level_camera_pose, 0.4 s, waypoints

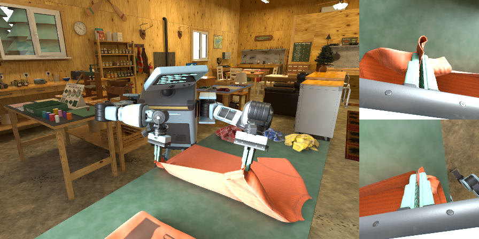R -115 483 943, -10 99 -14, -79 0 61, 4. L 231 387 676, -25 91 -32, -79 0 61, 4. Base. Camera 1374, 0 29 96, 100 2 0
R471621486490599486421500561004 L558597419475591468421500561004 B500500500

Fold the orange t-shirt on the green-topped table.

R476617492487598483421500561001 L564594427471589464421500562002
